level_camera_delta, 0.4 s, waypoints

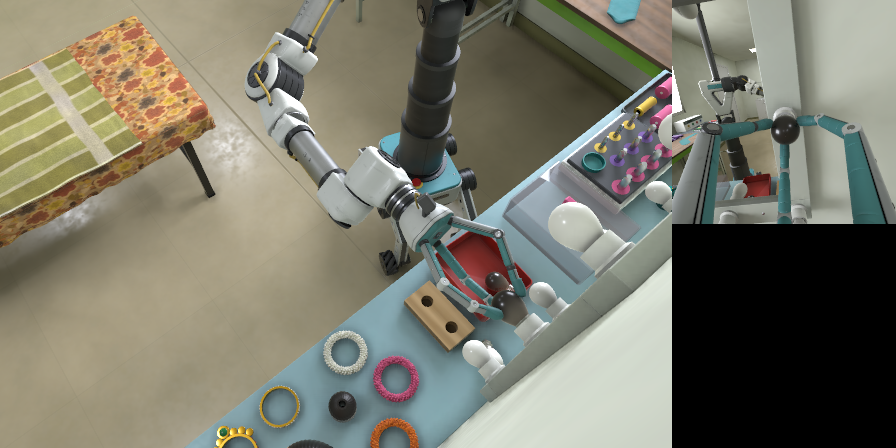R 219 737 257, 63 1 -78, -62 61 -49, 37, tips 0 -25 198, 26 13 199, -18 12 198. Base. Camera 1194, -3 88 47, 100 4 0

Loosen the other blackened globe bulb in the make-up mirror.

R497499501434500581485t500516495i473483490m523495492 B500500500
